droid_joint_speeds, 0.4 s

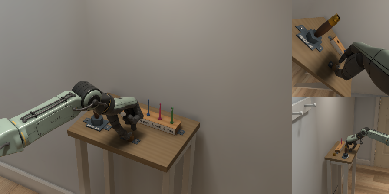R joints 26 12 83 -1 -48 -28, 634 -274 36, 6 -35 -93, 99 -7 9, 14, tips 19 33 148, 21 80 150, 8 52 85, -14 49 79. Torso joints 712. Camera -495 -789 1044, 76 31 -58, 38 -92 1

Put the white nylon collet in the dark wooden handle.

[0.00, 0.00, -0.02, 0.00, 0.02, 0.00, 0.92, 0.000, 0.007, 0.000, 0.000, -0.011, 0.000, -0.001, 0.001, 0.011, 0.000, 0.000, 0.000, 0.000]
